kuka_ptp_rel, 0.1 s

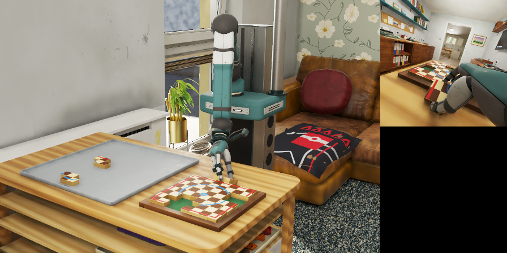R joints -27 48 127 -60 32, 528 277 28, 29 51 -81, 94 1 34, 38, tips 15 11 124, 15 83 125, 7 44 75. Torso joints 561. Base. Camera 1786 1024 610, -79 -56 -27, -58 82 0

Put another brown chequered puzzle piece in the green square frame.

GRIP(21.9)
SET_thumb({thumb_x 0.8, thumb_y 1.9, thumb_z 0.0})
SET_index({index_x 0.0, index_y -2.0, index_z 0.0})
SET_middle({middle_x 0.0, middle_y 0.0, middle_z -1.0})
